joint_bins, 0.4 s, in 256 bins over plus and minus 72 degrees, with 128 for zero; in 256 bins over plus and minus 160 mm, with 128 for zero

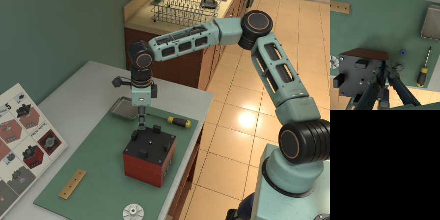R joints 56 66 84 101 -67 80 -164, 523 -52 163, 0 0 -100, 42 -91 0, 7. Torso joints 431. Base. Camera 223 575 855, 24 -70 -67, -93 -36 5

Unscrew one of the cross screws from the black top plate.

127 119 120 128 136 120 202 41 128 128 128 128
